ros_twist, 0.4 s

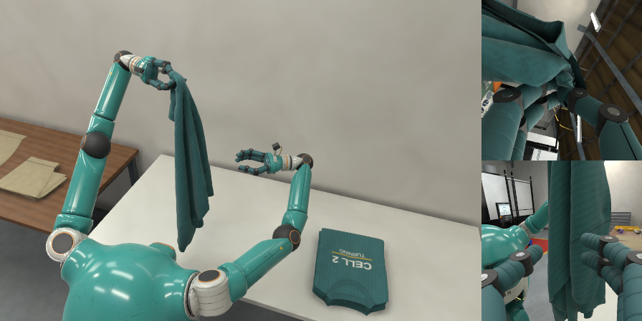R 486 -171 502, -46 88 11, 89 46 2, 40, tips 0 -29 146, 12 28 147, -12 28 147. L 413 31 821, -34 -94 2, 30 -8 95, 0, tips 0 5 147, 12 -6 147, -12 -6 148. Base. Camera -549 -499 1319, 76 24 -60, 32 -95 2

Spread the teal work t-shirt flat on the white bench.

right_twist: {linear: {x: 0.000, y: 0.000, z: 0.000}, angular: {x: 0.00, y: 0.00, z: 0.00}}
right_gripper: {position: 0.040}
right_thumb: {thumb_x: 0.000, thumb_y: 0.000, thumb_z: 0.000}
right_index: {index_x: 0.000, index_y: 0.000, index_z: 0.000}
right_middle: {middle_x: 0.000, middle_y: 0.000, middle_z: 0.000}
left_twist: {linear: {x: 0.011, y: 0.012, z: 0.001}, angular: {x: 0.00, y: -0.36, z: 0.22}}
left_gripper: {position: 0.000}
left_thumb: {thumb_x: 0.000, thumb_y: 0.000, thumb_z: 0.000}
left_index: {index_x: 0.000, index_y: 0.000, index_z: 0.000}
left_middle: {middle_x: 0.000, middle_y: 0.000, middle_z: 0.000}
cmd_vel: {linear: {x: 0.000, y: 0.000}, angular: {z: 0.000}}
